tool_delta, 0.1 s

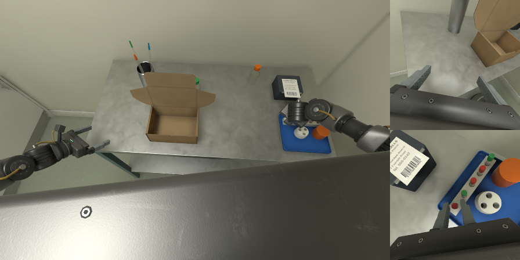R 464 766 421, 37 86 36, 70 0 -71, 26. L -422 718 310, 50 58 65, 81 -5 -58, 110. Base. Camera 818, 0 91 42, 100 0 0

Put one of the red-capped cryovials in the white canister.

R500500500500500500483 L500500500
